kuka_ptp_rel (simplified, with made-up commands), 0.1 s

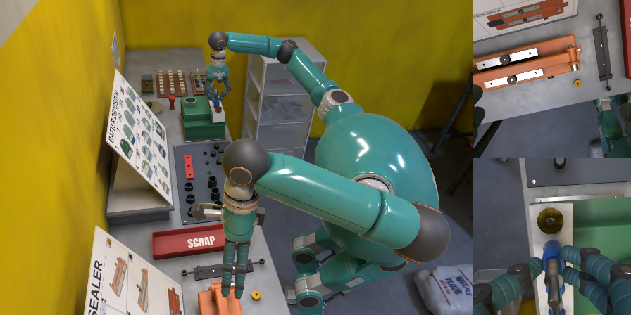R joints 118 87 -74 88 104 -102 13, 530 -376 167, -1 -1 -100, 96 28 -2, 15, tips 0 -17 146, 12 15 147, -12 15 147. L joints 40 132 1 86 -50 104 -81, 394 464 301, 0 0 -100, 0 -100 0, 126, tips 0 75 145, 12 -74 147, -12 -74 147. Torso joints 377. Base. Camera 397 858 862, 2 -78 -63, -99 -8 7

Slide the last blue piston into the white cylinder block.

R: PTP_REL {A1 -0.28, A2 0.08, A3 -0.03, A4 0.23, A5 -0.05, A6 0.32, A7 0.05}
R: GRIP(0.6)
